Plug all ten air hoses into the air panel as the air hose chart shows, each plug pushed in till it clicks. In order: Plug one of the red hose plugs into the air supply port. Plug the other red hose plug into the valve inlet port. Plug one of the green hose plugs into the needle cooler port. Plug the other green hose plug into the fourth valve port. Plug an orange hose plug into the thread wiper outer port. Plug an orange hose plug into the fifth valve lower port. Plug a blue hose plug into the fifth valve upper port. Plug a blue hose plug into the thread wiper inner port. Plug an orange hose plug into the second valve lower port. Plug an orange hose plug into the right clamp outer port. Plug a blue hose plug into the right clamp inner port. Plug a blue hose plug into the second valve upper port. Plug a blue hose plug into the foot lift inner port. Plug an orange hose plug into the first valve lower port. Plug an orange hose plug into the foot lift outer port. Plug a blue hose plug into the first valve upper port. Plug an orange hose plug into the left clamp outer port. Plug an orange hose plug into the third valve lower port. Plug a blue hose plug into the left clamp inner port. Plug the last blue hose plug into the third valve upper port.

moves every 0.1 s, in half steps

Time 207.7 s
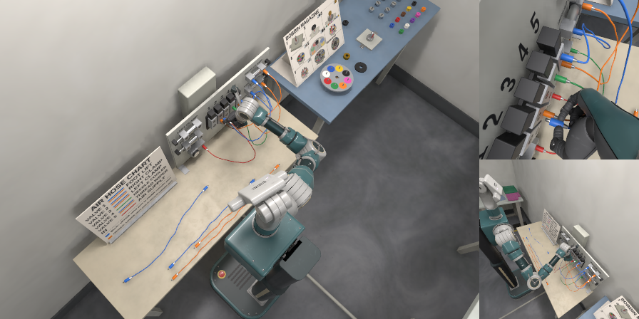C567 R497869453430570487554564554001t517535606i518557608m507545562r490543556l478542551e585845405

R489496510494504494500
R490498505
R492498505498502499500
R490498505
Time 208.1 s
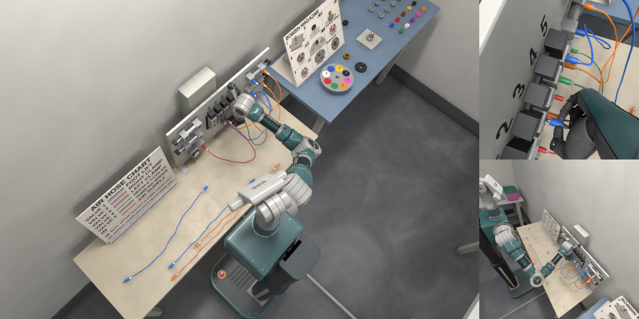C567 R495869455431572486557564551001t517535606i518557608m507545562r490543556l478542551e580845407

R492498505501502498500
R494498501t501507497i501493496
Rt502508496i502491495
Rt502510495i502490494
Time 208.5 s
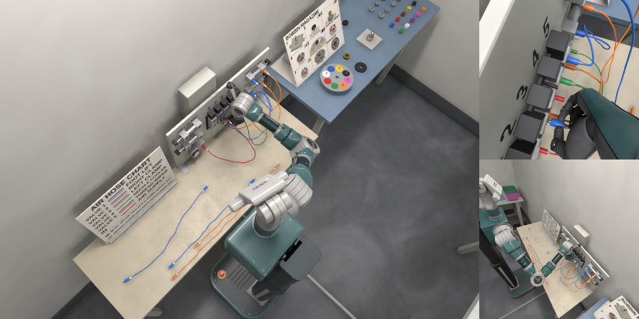C567 R495869456432572487558564550001t516535605i518557607m507545562r490543556l478542551e579845408

Rt503513493i503487492
R494498501498502499500t503517491i503484490
R493498503497506498500t504517490
R490498505495508497500t504518490i504483489
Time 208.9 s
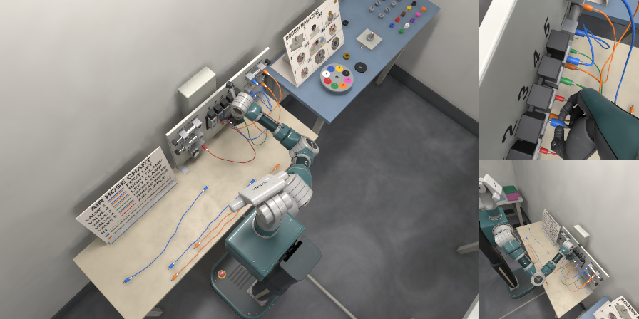C567 R494869456432573488560564548000t516536605i519557607m507545562r490543556l478542551e578845408

R487498509496508495500
R486496510498506496500
R485498512499506497500
R487498509498504499500
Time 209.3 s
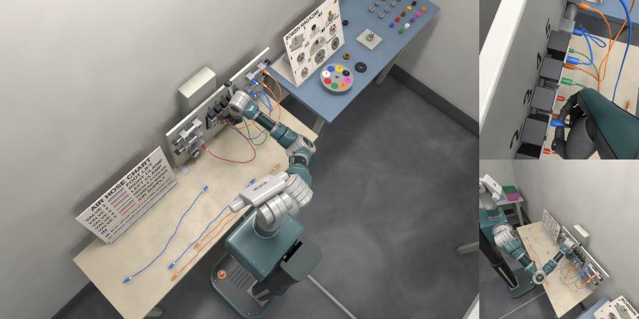C567 R493869457434574489564563544000t515536605i518557607m507545562r490543556l478542551e574845409

hold
R491498506
hold
Rt505514493i503486492
R492498505502498501500t502505498i501495498
R495498504503496502500t500499500i500501500
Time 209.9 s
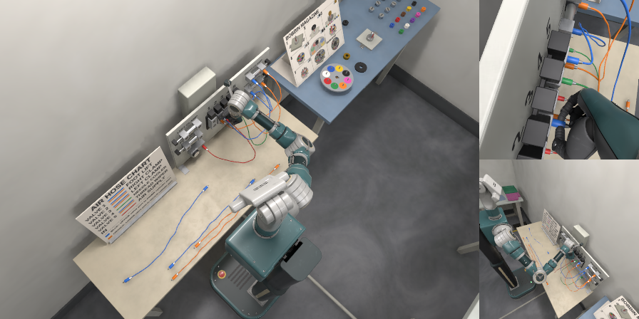C567 R493869457434574489564563543000t515536605i518558607m507545562r490543556l478542551e574845409

R496498502504492505500t500498500
R499500497506490506500t500497500i500502500
R504500493504492505500t500497500
R507496493505494503500t500496501i499503500
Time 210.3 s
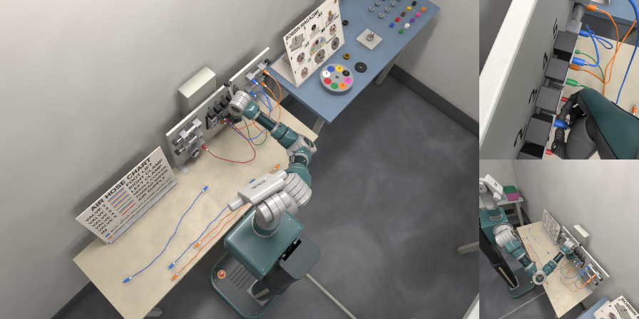C567 R493869458432572487559564549004t514533605i518560608m507545562r490543556l478542551e576845409

R509494494t500498500
R512490496t501499500i500503500m500500502r500499501l500499501
R522482495t502500500i500502500m500499506r500499502l500500503
R534474491501498498500m500498507r500498506l500499504
